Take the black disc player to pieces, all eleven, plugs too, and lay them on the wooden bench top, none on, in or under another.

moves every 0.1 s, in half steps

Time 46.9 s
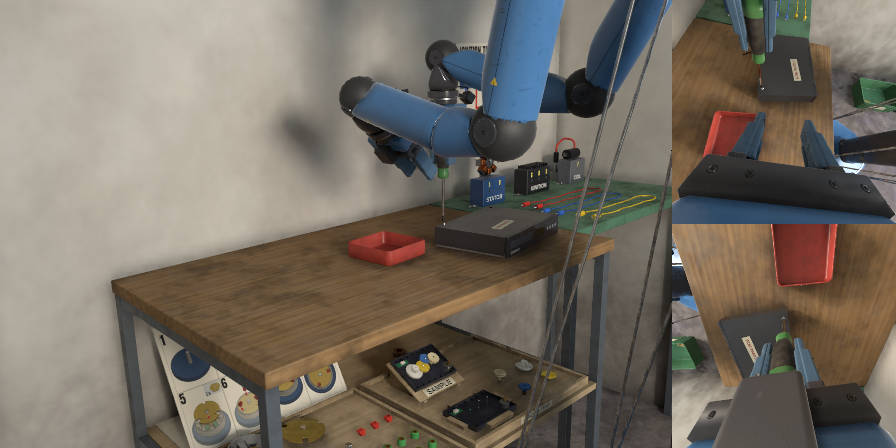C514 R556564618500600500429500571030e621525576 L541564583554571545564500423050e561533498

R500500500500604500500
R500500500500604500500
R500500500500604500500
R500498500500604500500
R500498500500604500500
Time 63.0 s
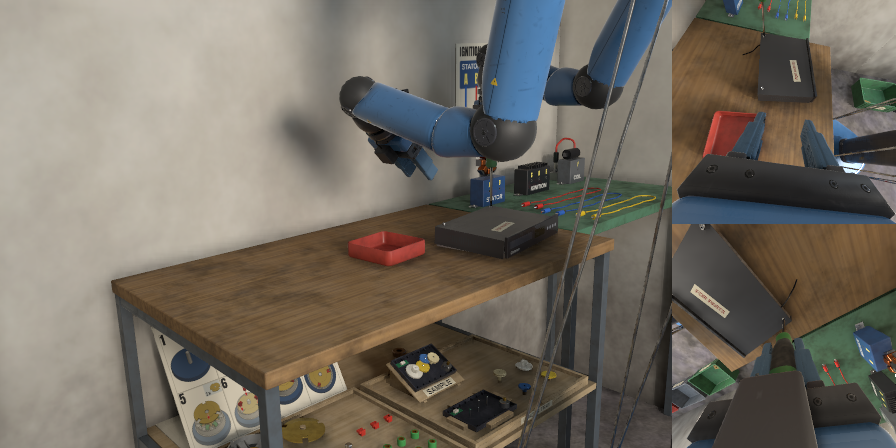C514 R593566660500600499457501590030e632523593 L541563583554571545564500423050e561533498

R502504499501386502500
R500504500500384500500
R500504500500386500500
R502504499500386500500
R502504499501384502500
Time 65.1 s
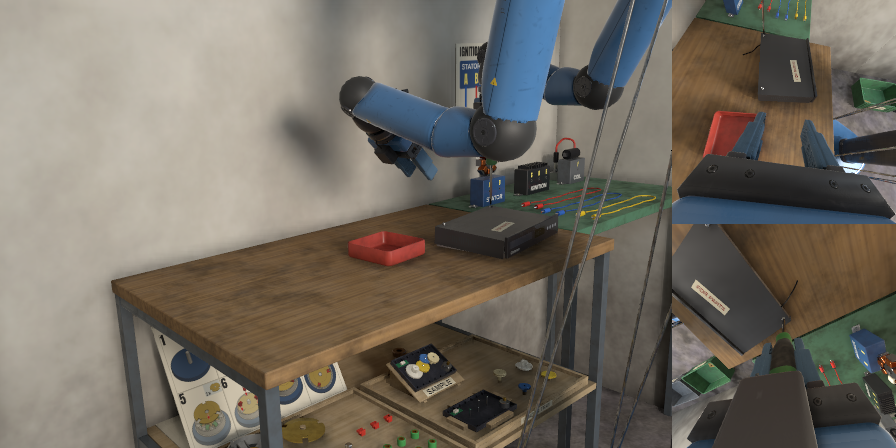C514 R593565660500600500472500596030e633523593 L541564583554571545564500423050e561533498

R500498500500612500500
R500498500500614500500
R500500500500614500500
R500500500500614500500
R502498499500614500500
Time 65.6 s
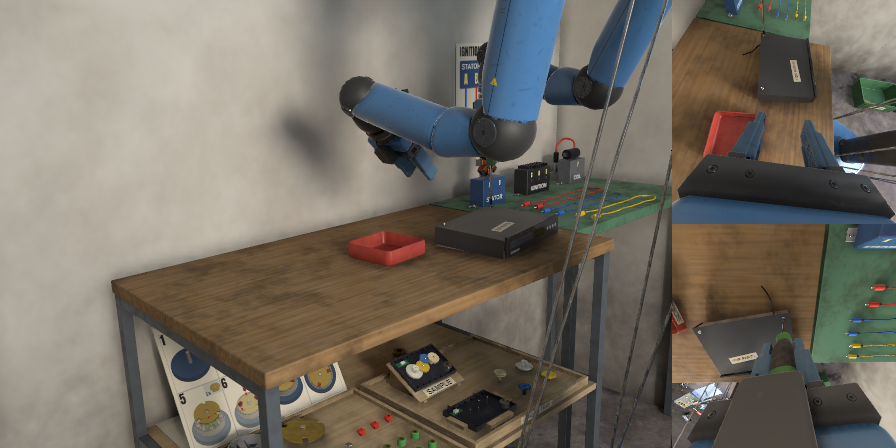C514 R593565660500600500571500570030e632523593 L541564583554571545564500423050e561533498

R502498499500612500500
R502498499500612500500
R500500500500614500500
R500500500500614500500
R500498500500612500500
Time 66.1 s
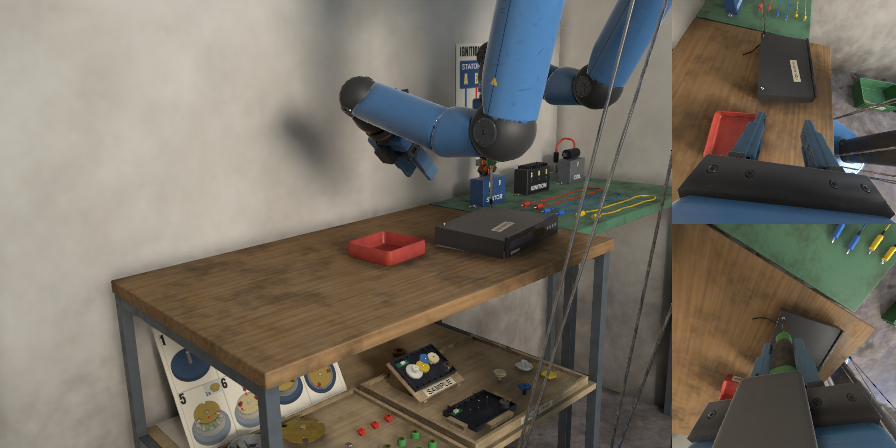C514 R593565660500600500595500470030e632523593 L541564583554571545564500423050e561533498

R502498499500612500500
R502498499501614502500
R501500498501606502500
R499506498500564500500
R500512500500516500500
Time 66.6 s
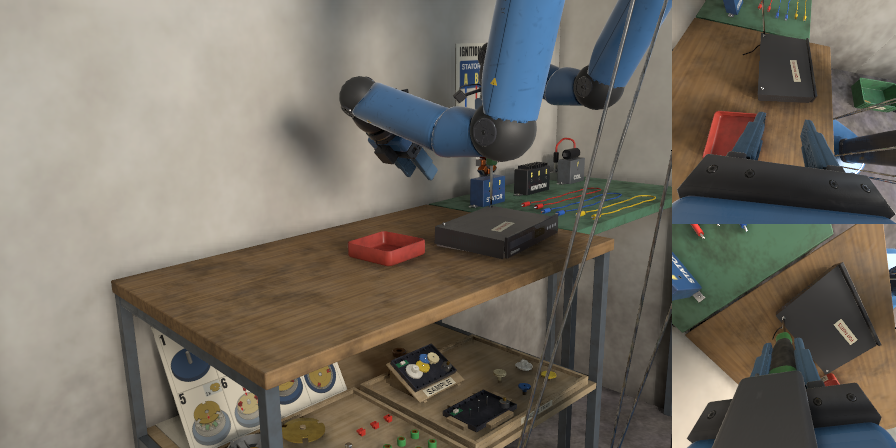C514 R593565660500600500534500406030e633523593 L541563583554571545564500423050e561533498

R500510500500456500500
R500504500500410500500
R500504500500390500500
R500504500500386500500
R500504500500384500500
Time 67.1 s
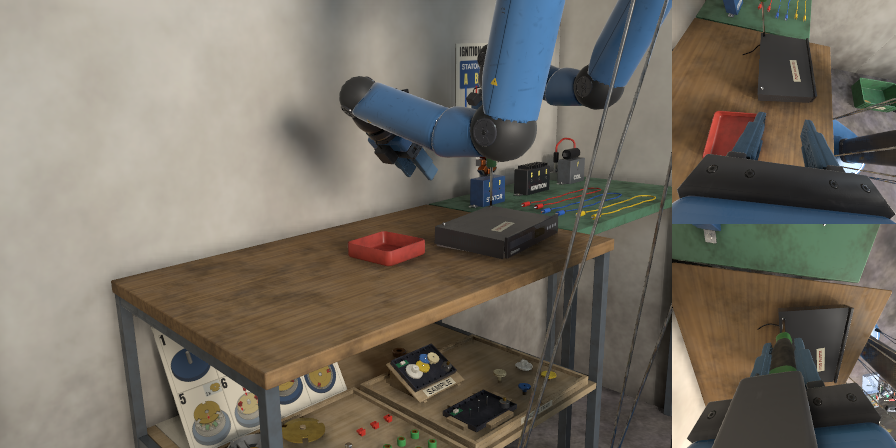C514 R593566660500600500589500455030e633523593 L541563583554571545564500423050e561533498

R500504500500384500500
R500504500500386500500
R500504500500386500500
R500504500500384500500
R500504500500384500500
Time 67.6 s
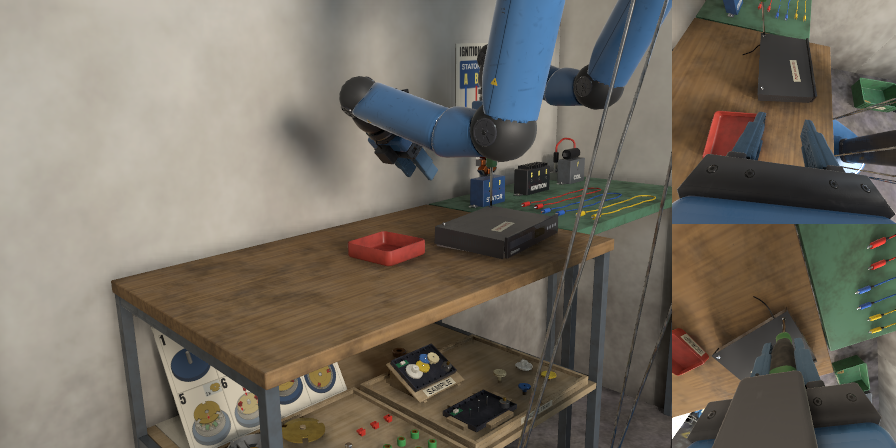C514 R593566660500600500582500557030e633523593 L541563583554571545564500423050e561533498

R500504500500384500500
R500504500500386500500
R500504500500386500500
R500504500500384500500
R500504500500384500500
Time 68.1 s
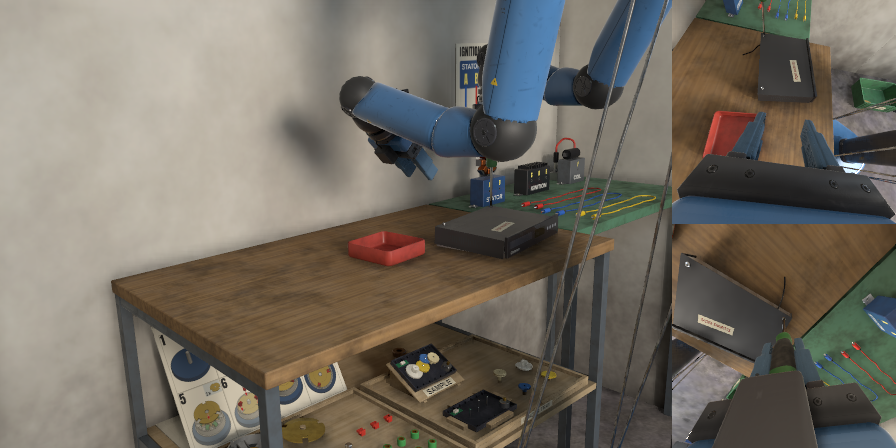C514 R593566660500600499488501599030e632523593 L541563583554571545564500423050e561533498

R500504500501384502500
R500504500501384502500
R500504500500384500500
R500504500502386499500
R502504499501386502500
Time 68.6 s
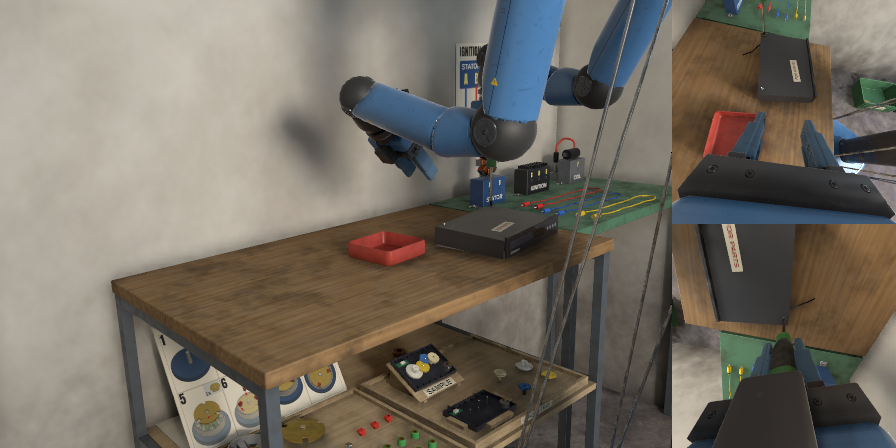C514 R593566660500600500407500536030e632523593 L541563583554571545564500423050e561533498

R502504499501384502500
R500504500500392500500
R500504500500432500500
hold
hold
